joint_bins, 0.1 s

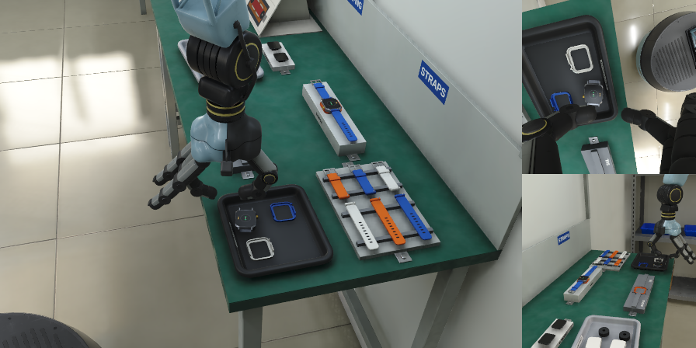R joints 40 46 19 124 -49 18 -127, 536 -210 61, 0 0 -100, -84 54 0, 36, tips 0 -31 157, 30 121 160, 0 28 160, -30 122 159. Torso joints 608. Camera 183 -830 712, 43 63 -64, 84 -55 2

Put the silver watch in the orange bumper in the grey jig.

127 130 126 127 127 126 129 61 128 128 128 128 128 128 128 128 128 128 128 128 128
